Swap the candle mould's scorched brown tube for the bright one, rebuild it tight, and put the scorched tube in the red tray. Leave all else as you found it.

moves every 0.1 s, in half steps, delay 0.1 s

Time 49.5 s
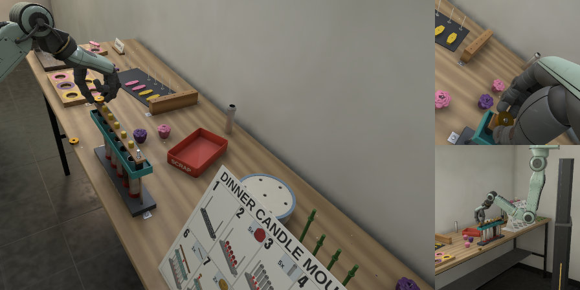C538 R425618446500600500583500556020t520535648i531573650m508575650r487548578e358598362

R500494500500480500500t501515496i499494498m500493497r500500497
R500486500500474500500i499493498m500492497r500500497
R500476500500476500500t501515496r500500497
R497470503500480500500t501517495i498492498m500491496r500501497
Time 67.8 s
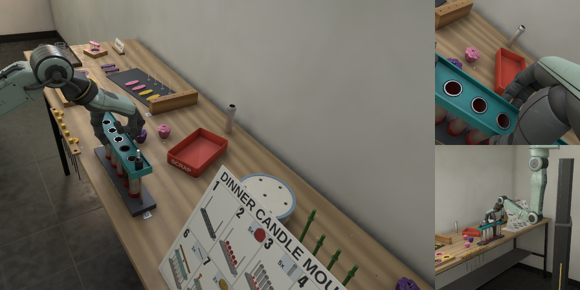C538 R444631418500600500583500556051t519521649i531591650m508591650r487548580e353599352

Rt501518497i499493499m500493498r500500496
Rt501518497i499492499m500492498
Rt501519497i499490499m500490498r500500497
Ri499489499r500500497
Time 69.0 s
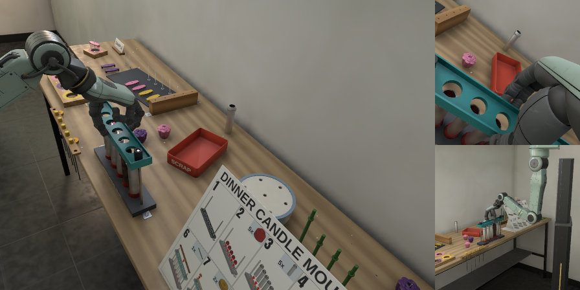C538 R444622418500600500583500556049t519522649i530590650m508590650r487550569e355599354

R501438502
R499444504
R502458512500496500500
R505474522500494500500
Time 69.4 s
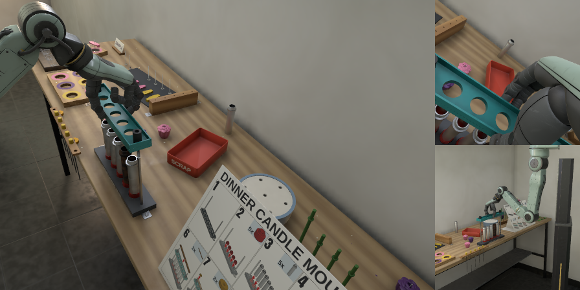C538 R444609419501600500582499557049t519522649i530590650m508590650r486552568e361598357

R508492535500492500500
R509506547499488503500
R510514562500484500500
R511522572500480500500
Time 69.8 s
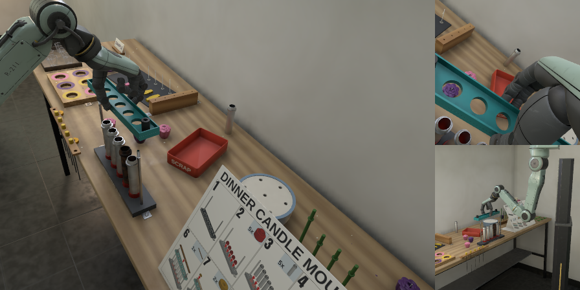C538 R446608428500600499578501563049t519522649i530590650m508590650r486552568e366597362

R507530578500476500500
R503536579502476499500
R495542575502474499500
R492544570502474499500
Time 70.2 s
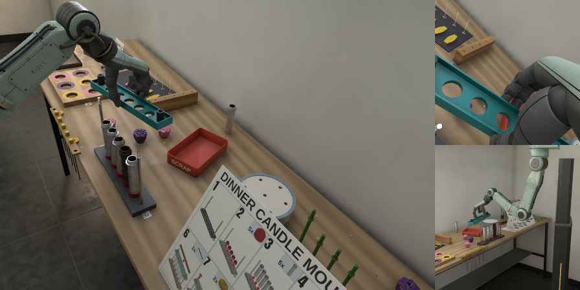C538 R447616445500600499565501576049t519522649i530590650m508590650r486552568e372595368

R489546569502474499500
R489548569502474499500
R489552569504474499500
R489552569504474499500
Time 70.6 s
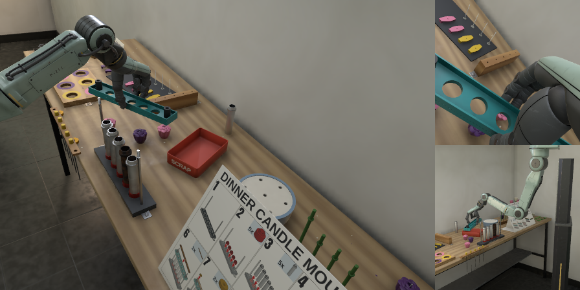C538 R445627460500600499549501587049t519522649i530590650m508590650r486552568e375593374

R489552569502474499500
R489552569502474499500
R490554571502474499500
R490554573502474499500
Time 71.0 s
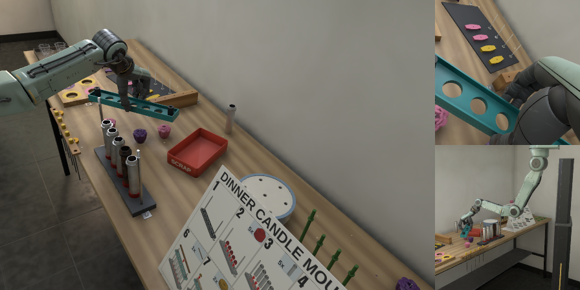C538 R443639476500600499530501595049t519522649i530590650m508590650r486552568e380589382

R490550566502476499500
R492544559502478499500
R494542551502482499500
R494544540502486499500
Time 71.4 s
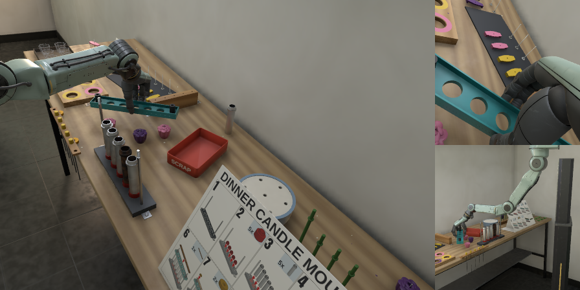C538 R441650490500600498512502599049t519522649i530590650m508590650r486552568e387582394

R496546527502490499500
R498546513504494499500t503519496
R499540504
R501528497
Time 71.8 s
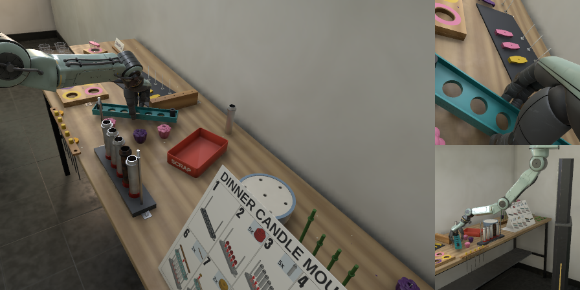C538 R440660495500600499505501600049t520522649i530590650m508590650r486552568e392574402

R501512497
R499504498
hold
hold
R500502500t500519497m499491498
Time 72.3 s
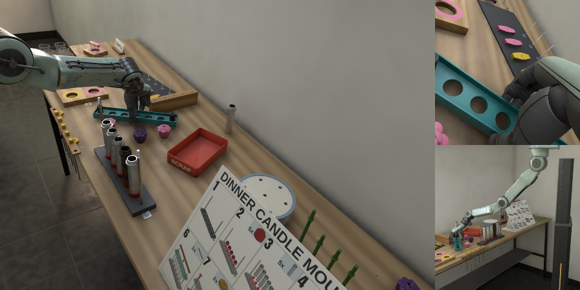C538 R440663495501600500505500600049t521522649i530590650m508590650r486552568e393573403

R500506500
R500508500501498502500
R501508502
R500506500
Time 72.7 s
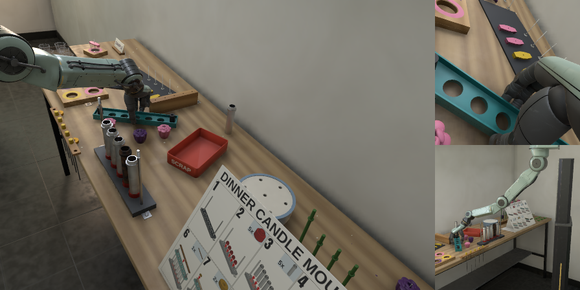C538 R440665495500600500505500600049t520522649i530590650m508590650r486552568e394571404

R497508499498500501500t501515497i500493498m500493498
Rt500505499i500498499m500498499
Rt500499500i500501500m500501500
R500502500
